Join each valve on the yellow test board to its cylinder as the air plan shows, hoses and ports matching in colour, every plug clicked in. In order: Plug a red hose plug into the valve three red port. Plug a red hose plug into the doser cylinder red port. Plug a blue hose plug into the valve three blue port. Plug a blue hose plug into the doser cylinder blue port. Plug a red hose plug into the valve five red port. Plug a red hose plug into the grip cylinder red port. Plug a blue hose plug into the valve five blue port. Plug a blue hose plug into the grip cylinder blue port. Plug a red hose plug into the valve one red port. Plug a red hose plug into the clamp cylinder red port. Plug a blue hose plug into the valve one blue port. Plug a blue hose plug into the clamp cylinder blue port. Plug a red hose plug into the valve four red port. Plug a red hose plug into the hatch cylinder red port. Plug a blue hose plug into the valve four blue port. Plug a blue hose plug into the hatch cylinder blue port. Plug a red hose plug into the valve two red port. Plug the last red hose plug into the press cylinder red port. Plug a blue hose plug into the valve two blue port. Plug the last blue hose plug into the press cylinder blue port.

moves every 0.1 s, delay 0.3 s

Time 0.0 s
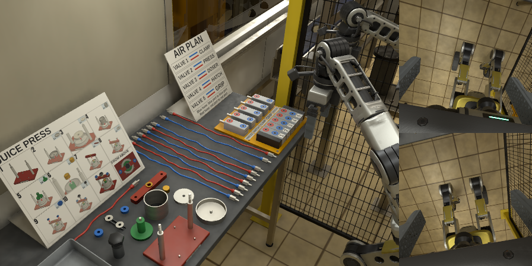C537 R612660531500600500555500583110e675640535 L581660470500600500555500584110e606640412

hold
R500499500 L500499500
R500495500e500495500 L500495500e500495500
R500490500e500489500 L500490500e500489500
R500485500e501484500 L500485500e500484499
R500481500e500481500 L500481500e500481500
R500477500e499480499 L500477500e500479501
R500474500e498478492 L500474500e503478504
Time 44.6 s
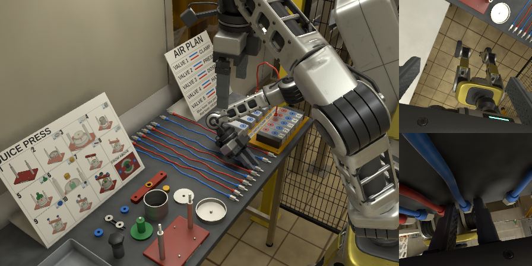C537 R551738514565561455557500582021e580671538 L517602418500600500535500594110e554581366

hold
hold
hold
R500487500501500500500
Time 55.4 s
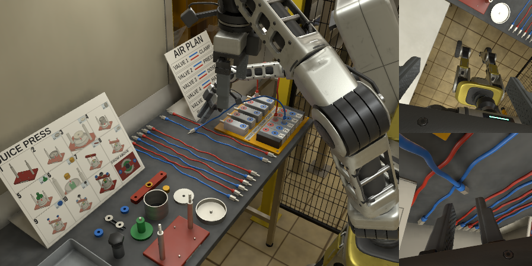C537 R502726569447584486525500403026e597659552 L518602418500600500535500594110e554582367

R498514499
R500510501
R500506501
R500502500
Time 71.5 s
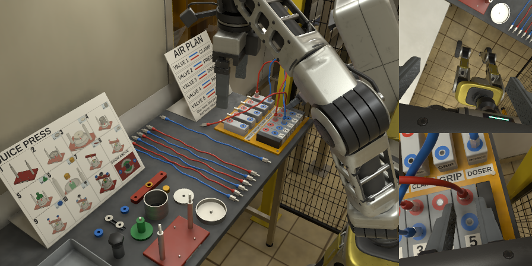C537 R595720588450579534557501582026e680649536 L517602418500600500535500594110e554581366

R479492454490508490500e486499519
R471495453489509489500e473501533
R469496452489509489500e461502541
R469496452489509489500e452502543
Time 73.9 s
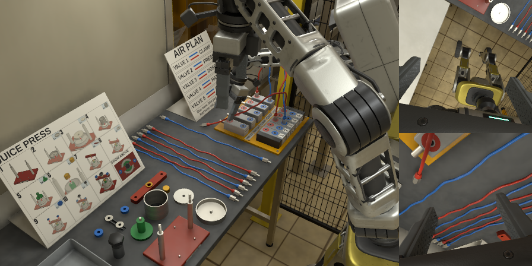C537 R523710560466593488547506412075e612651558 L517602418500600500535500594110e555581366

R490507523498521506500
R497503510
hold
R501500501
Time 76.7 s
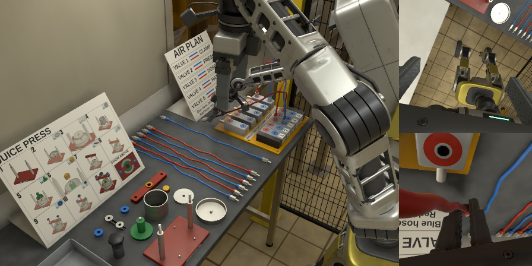C537 R512728577455589512484505401011e604657555 L518602418500600500535500594110e555581367

R515482498509480476500
R516483499509480476500
R517484501509481476500
R520486505509481476500
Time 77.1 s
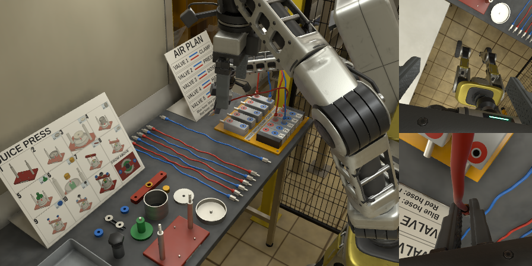C537 R519718576484598515517518403011e597651553 L517602418500600500535500594110e555581367

R523488511509481476500
R528493521508482479500
R532498530507484482500
R534503536506487484500
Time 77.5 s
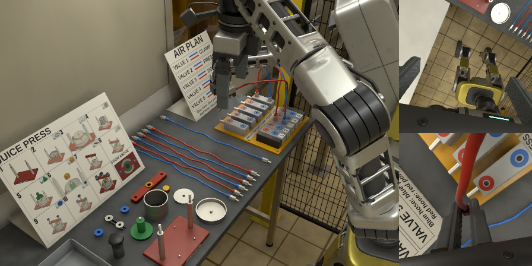C537 R527711577513595528551518416011e590646550 L517602418500600500535500594110e555581367

R533505538505489486500
R532506537504491489500
R531506535504492491500
R526508531503495494500
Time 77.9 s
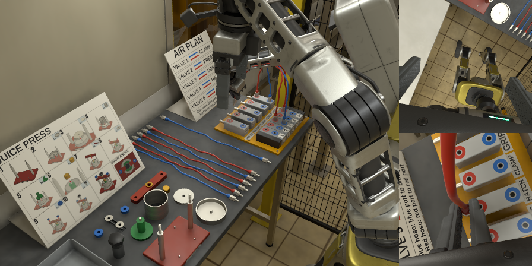C537 R540709589530585543573508433011e592645551 L517602418500600500535500594110e555581367

R519510525501498497500e507502503
R510513515
R503515505
R500515500
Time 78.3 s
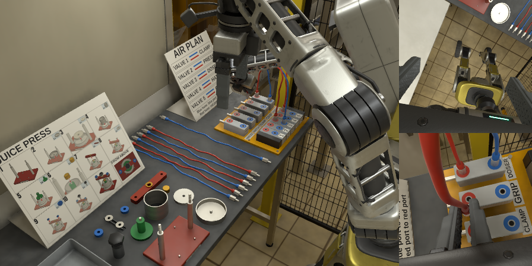C537 R553712604536578551581500442011e598647554 L518602418500600500535500594110e555581367

R499512500
R500507500
hold
R500504500500499501500
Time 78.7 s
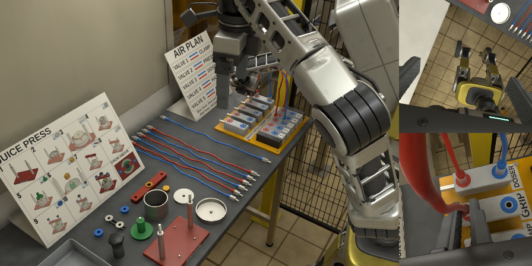C537 R556719608537578551582499442011e597649553 L517602418500600500535500594110e555581366

hold
hold
R500508501
R500513501
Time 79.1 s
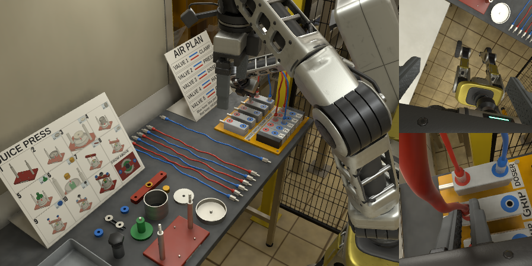C537 R556720608537577552582500442011e597650553 L517602418500600500535500594110e555581366

R500515501
R501518501
R501517501
hold
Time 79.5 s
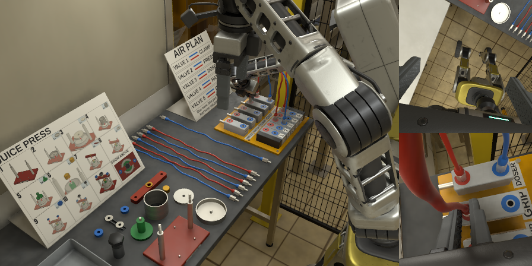C537 R556721608537577552582500442011e597651553 L518602417500600500535500594110e555581366

hold
R500508501
R500503501498500500510
R500502501
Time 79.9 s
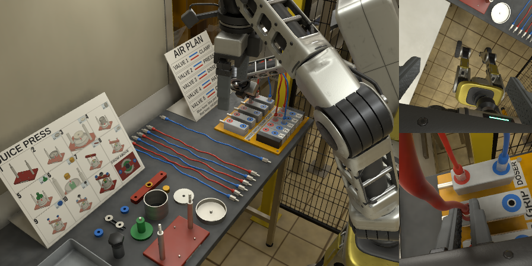C537 R556722608537576553582501442011e596652553 L518602417500600501535500594110e554581366

R500502501499500501500
hold
R499497497
R491489487
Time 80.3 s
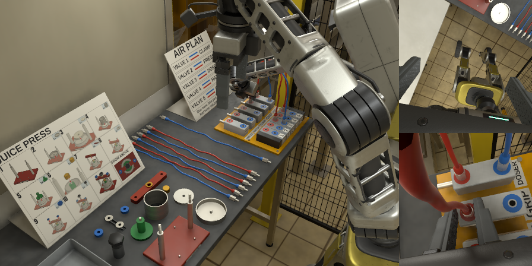C537 R556723608537577552582500442021e596652553 L517602418500600500535500594110e555581366

R482480476498499501500
R474479466494497503500
R469483461490494505500
R465489458487492507500
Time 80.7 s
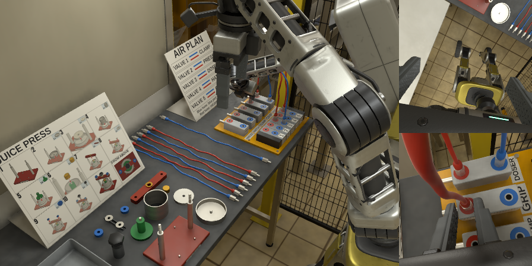C537 R554719604536578552582500442021e597650553 L517602418500600500535500594110e555581366

R464492456484491508500
R464492455483491508500
R465493455482490508500
R474496455478485505500
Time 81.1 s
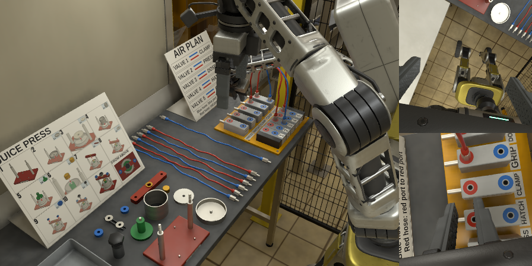C537 R540713587524588541587499451021e595645552 L517602418500600500535500594110e554581366

R486500456475480501500
R501504461474477497500
R512507467474475494500
R520509471474474493500
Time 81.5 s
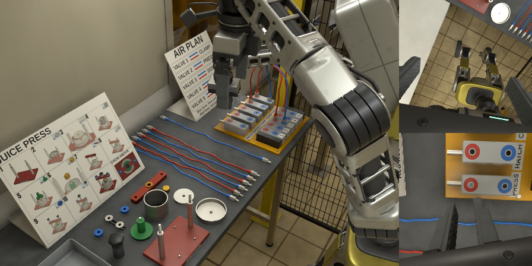C537 R527710567510598516595495470021e592645551 L517602418500600500535500594110e554581366

R522509473474473492500
R524509474475473491500
R523510474475473491500
R523510474475473492500
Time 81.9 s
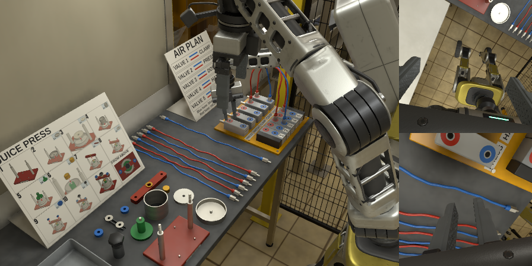C537 R532713553519596482598483513021e592649551 L517602418500600500535500594110e555581366

R523509474475473492500
R524510474476473491500
R522512475477474492500e484516486
R516519482483481494500
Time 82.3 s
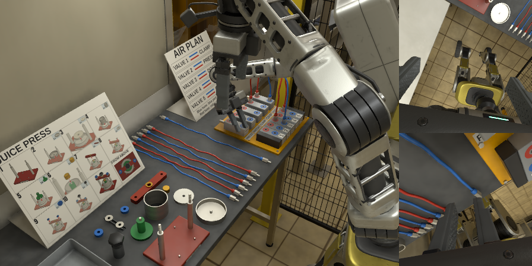C537 R542717541543581461581485557021e588655548 L517602418500600500535500594110e554581366

R510524489490489496500
R505517495495495498500
hold
hold
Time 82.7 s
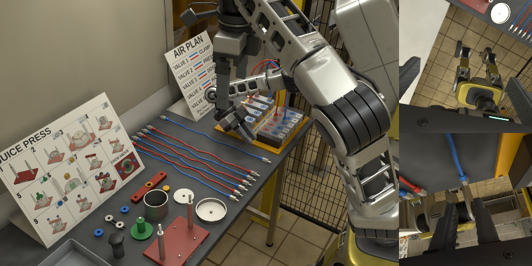C537 R550724532564563457557498582021e582663542 L517602418500600500535500594110e555581366

R500500500
R501501500
R507507496500501500500
R513514492500502500500
R516517490500503500500
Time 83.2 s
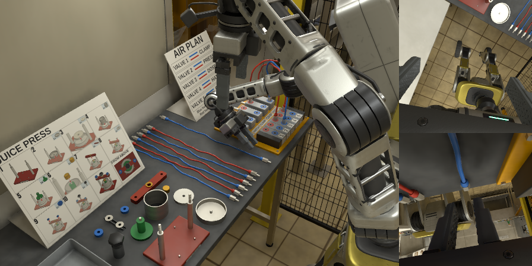C537 R551727531566561457554500584021e580666540 L517602418500600500535500594110e555581366

R516516490
R511515493500501500500
R506513497
R503509498
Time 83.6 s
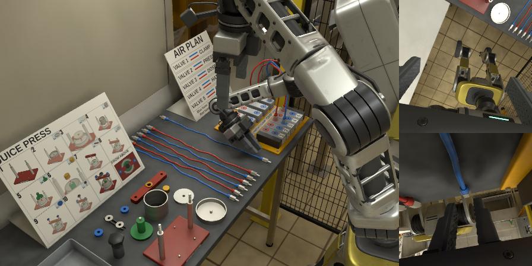C537 R556732528565562455556500583021e585668543 L517602418500600500535500594110e555581366

R501505499
hold
R500501500
R500501500500500500478
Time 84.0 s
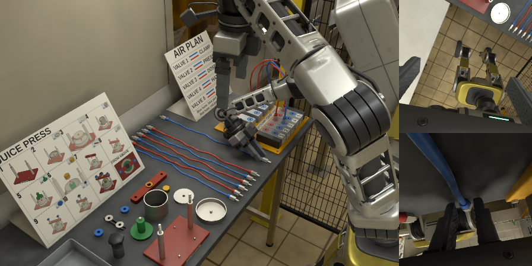C537 R559737526565562455557500582021e588670544 L517602418500600500535500594110e555581366

hold
hold
hold
hold
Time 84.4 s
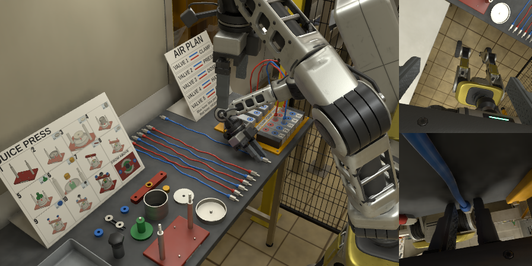C537 R560738526565561455557500582017e587670544 L517602418500600500535500594110e555581366

hold
R501486500
R501471500501500502500
R503458500505501507500e523469522
R507451498509501512500
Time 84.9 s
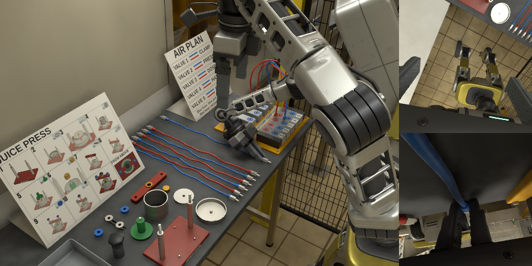C537 R559738526565561455557500582011e587670544 L517602418500600500535500594110e554581366

R510446498511500517500
R511445498513500519500
R511444499514500520500
R512446499514500521500
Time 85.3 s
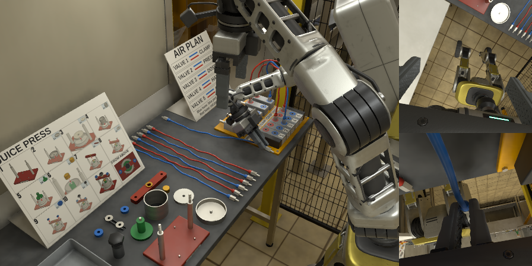C537 R561721526558571460558500582011e597658552 L517602418500600500535500594110e554581366

R515458503516500523500
R517475508518500525500
R519500514518500526500
R520522520517500525500
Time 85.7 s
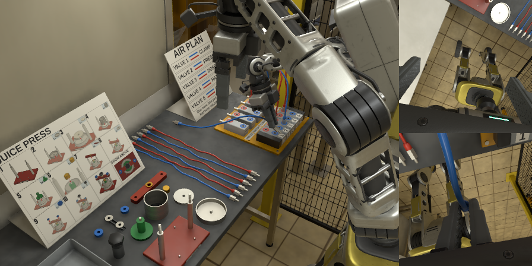C537 R566697525532592477557500582011e618646559 L517602418500600500535500594110e554581366

R522533526513500522500
R523535532510499519500e573507472 Le500501500
R524528539510499517500e569506463
R525518544510500516500
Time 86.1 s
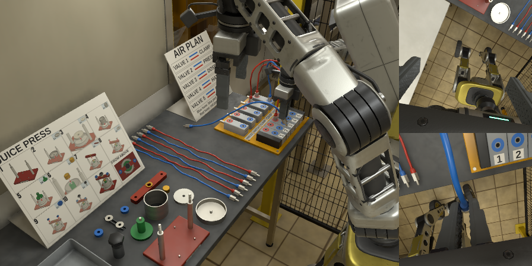C537 R574696531494600504558500582011e644646557 L517602418500600500535500594110e554581366

R527511547510501513500
R526508548511501510500
R525507548509501508500e526499472
R525506548506501507500e519501477
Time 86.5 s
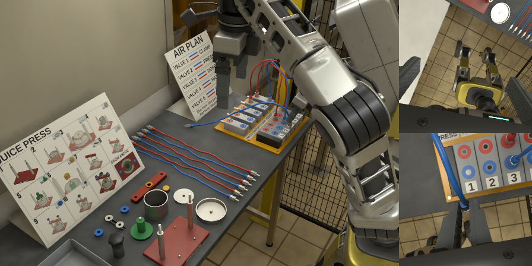C537 R584708547468593518556503582011e674648542 L517602418500600500535500594110e554581366

R524506548505501507500e512500484
R519506546505500507500e505500493
R504508538504500505500
R490510528
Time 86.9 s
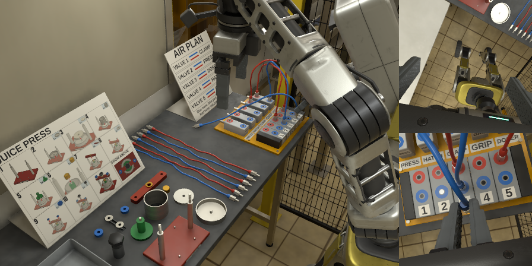C537 R596711568456585530557500582011e686647529 L517602418500600500535500594110e554581366

R488513515
R494516505
R499515500
R500513499
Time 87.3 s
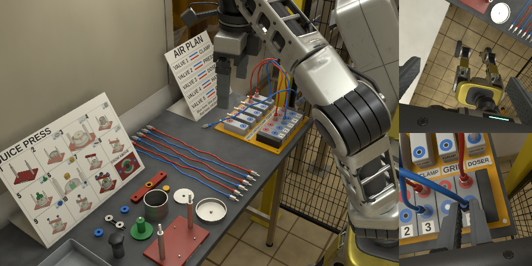C537 R598715585450580534557500582011e684647531 L518602418500600500535500594110e554581366

R500508500
hold
hold
R501508500e498497503
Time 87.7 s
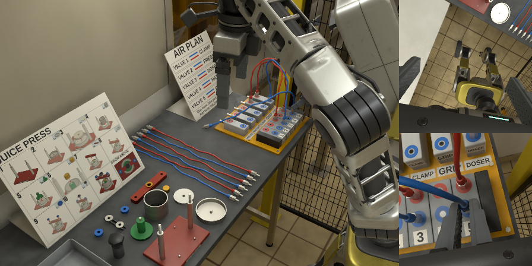C537 R597721586450579535557500582011e682648534 L517602418500600500535500594110e554581366

R501513500e495496506
R501516500e493497508
R502518500e494498507
R503519500e494499506
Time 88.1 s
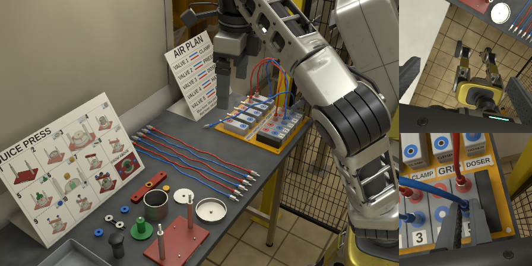C537 R597722586450579535557500582011e681648535 L517602418500600500535500594110e554581366

Re494500506
hold
hold
hold
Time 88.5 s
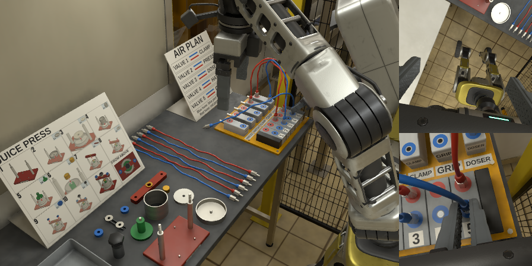C537 R597723586448577536557500582011e680646536 L518602417500600501535500594110e554581366

hold
hold
hold
R502508500
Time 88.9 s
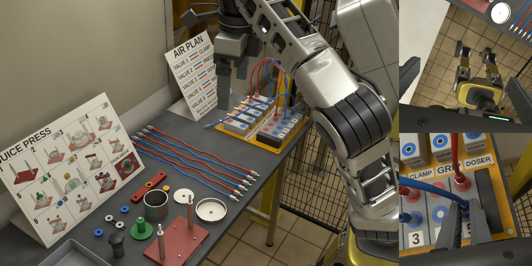C537 R597723586448577536557500582011e680646536 L518602417500600501535500594110e554581366

R501503500498500497515e497493503
R501502500
hold
hold
R502497498
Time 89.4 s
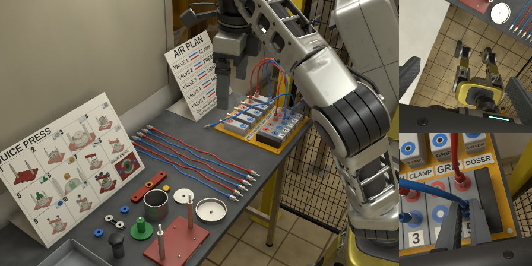C537 R597724586449579535557500582023e680645536 L517602418500600500535500594110e554581366

R511488490499501500500e509488489
R518478479498502499500e513472482
R506478464495504495500e507475488
R486484454491507491500e495494503
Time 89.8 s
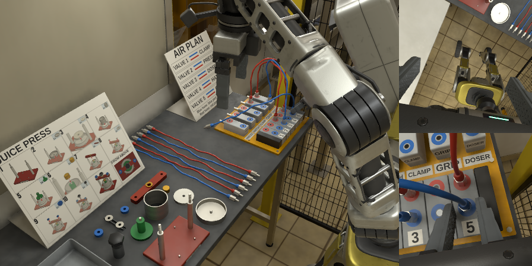C537 R597723586450579535557500582026e680644536 L517602418500600500535500594110e554581366

R472489451489509489500e485507518
R468491450488509488500e473512530
R467491450488509488500e462515537
R467491450488510488500e450517540
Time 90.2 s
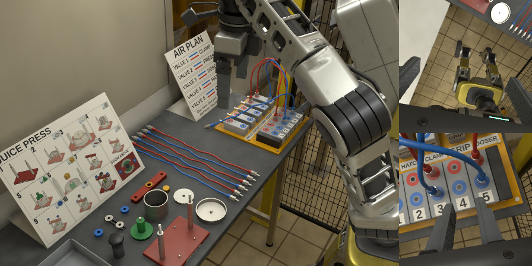C537 R599715572458585532562502578026e683636532 L518602418500600500535500594110e554581366

R466492450488511488500e439520539
R463491452488513489540
R457491462487519490540
R450490474486526492534
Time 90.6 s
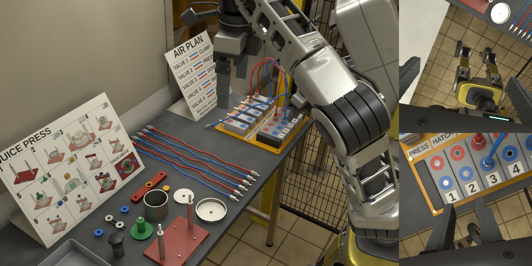C537 R585711550478596520574503568026e667643547 L518602418500600500535500594110e554581366

R446491489487532495500
R447493501489536498500
R450495509490538500500
R455497514491538502500
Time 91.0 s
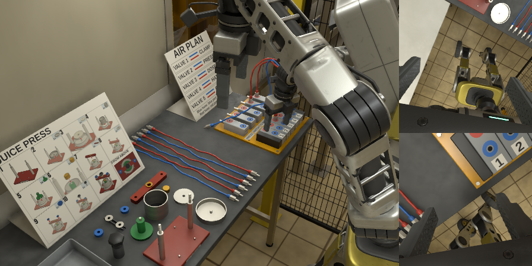C537 R566707533496600504590502543075e635650559 L517602418500600500535500594110e554581366

R460501520491538504500
R465505524491538505500
R471507527492538507500
R475510530493538509500
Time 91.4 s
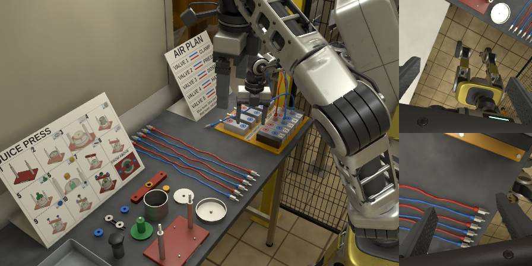C537 R544704536496599490599503488075e617652558 L517602418500600500535500594110e554581366

R479512533494538509500
R481513534494538510500e509503501
R482513534494538510500e508502501
R482513535495538510500
